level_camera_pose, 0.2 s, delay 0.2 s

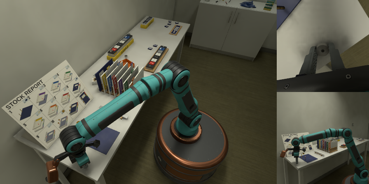R -256 858 378, 0 100 0, 58 0 -81, 25. Camera 873, 1 70 72, 100 -1 0
R436714345500600500558500419025

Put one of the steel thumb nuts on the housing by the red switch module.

R436711345500600499558500419000
